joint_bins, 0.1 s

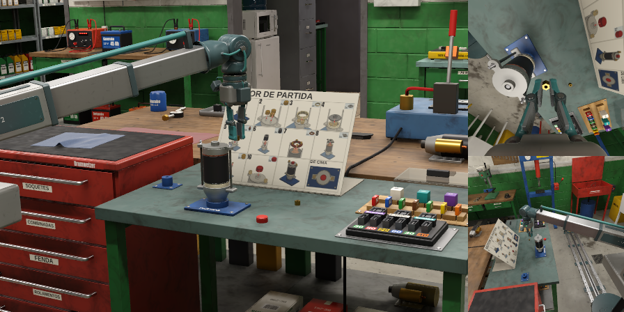R joints -62 99 190 188 0 -99 -92, 435 733 1072, 0 0 -100, 43 90 0, 12. Torso joints 676. Base. Camera 1421 -1046 1480, -48 85 -22, 88 48 -3

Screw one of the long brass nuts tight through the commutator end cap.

126 132 123 123 128 124 115 0 128 128 128 128
